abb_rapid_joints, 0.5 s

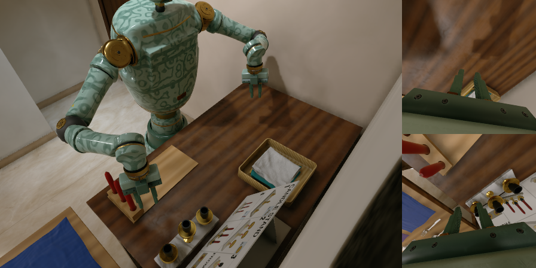R joints 44 63 -23 96 102 -120 83, 499 -483 193, 20 -9 -98, 47 88 1, 36. L joints 60 46 -55 124 109 -132 50, 438 205 179, 19 1 -98, 87 46 18, 24. Torso joints 312. Base. Camera 897 -651 897, -48 50 -72, 74 67 -2
T_ROB_R: MoveAbsJ [43.8,62.6,-22.8,95.5,101.5,-120.4,83.3], vmax, fine, tool0;
T_ROB_R: g_MoveTo 35.9;
T_ROB_L: MoveAbsJ [60.2,45.8,-54.9,124.5,108.7,-131.6,49.9], vmax, fine, tool0;
T_ROB_L: g_MoveTo 24.3;
Set_torso [312.1];
Set_base [0.0,0.0,0.0];

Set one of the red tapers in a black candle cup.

T_ROB_R: MoveAbsJ [16.2,87.9,-11.0,109.3,106.8,-95.5,78.6], vmax, fine, tool0;
T_ROB_R: g_MoveTo 36.0;
T_ROB_L: MoveAbsJ [60.2,45.8,-54.9,124.4,108.7,-131.6,49.9], vmax, fine, tool0;
